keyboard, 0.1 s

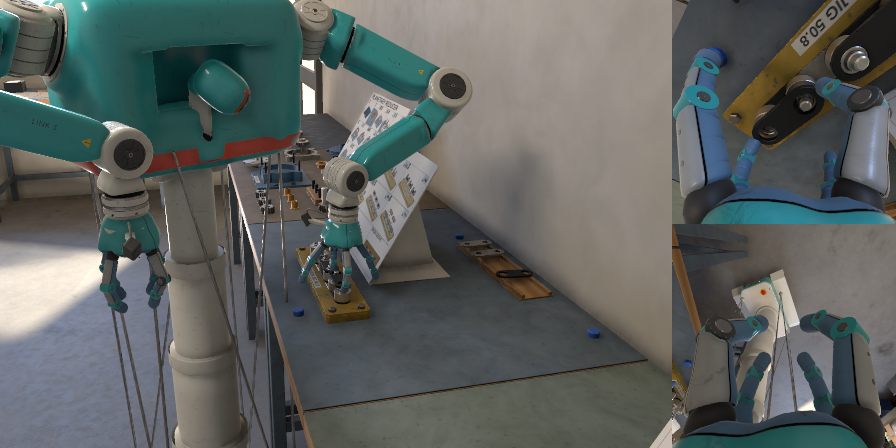R -288 396 799, -1 100 0, -91 -1 42, 44, tips 0 -29 123, 29 0 123, 0 29 123, -29 0 123. L 3 535 1163, -6 100 -1, -24 0 97, 78, tips 0 46 123, 76 0 122, 0 -46 123, -78 0 121. Base. Camera 597, 0 34 94, 100 1 0

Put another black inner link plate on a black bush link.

L> d1 f1 x15
